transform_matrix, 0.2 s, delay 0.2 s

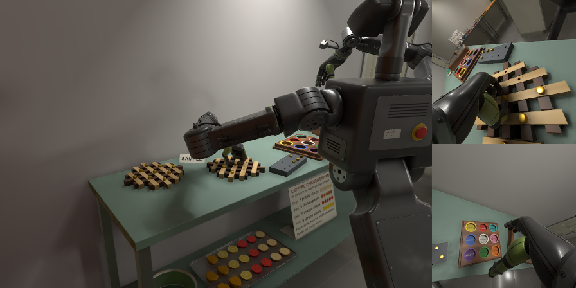R 462 -105 328, 1 0 -100, 100 0 1, 96, tips 15 -12 123, 21 106 124, 4 106 125, -13 107 122, -28 104 102. L 398 315 16, 2 -5 -100, 10 99 -4, 2, tips 17 -34 105, 18 -58 108, 7 -45 63, -10 -43 56, -22 -42 51. Base. Camera -663 638 484, 92 -21 -32, -22 -98 0
right matrix: 0.000 1.000 0.007 0.462 1.000 0.000 -0.001 -0.105 -0.001 0.007 -1.000 0.328; gripper: 0.096; thumb: 0.015 -0.012 0.123; index: 0.021 0.106 0.124; middle: 0.004 0.106 0.125; ring: -0.013 0.107 0.122; little: -0.028 0.104 0.102
left matrix: -0.995 0.098 0.018 0.398 0.097 0.994 -0.047 0.315 -0.023 -0.045 -0.999 0.016; gripper: 0.002; thumb: 0.017 -0.034 0.105; index: 0.018 -0.058 0.108; middle: 0.007 -0.045 0.063; ring: -0.010 -0.043 0.056; little: -0.022 -0.042 0.051
base: 0.000 0.000 0.000

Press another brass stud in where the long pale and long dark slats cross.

right matrix: 0.000 1.000 0.006 0.464 1.000 0.000 -0.002 -0.103 -0.002 0.006 -1.000 0.328
left matrix: -0.995 0.098 0.010 0.397 0.098 0.994 -0.043 0.317 -0.014 -0.042 -0.999 0.015; gripper: 0.001; thumb: 0.017 -0.033 0.105; index: 0.018 -0.059 0.108; little: -0.021 -0.041 0.051
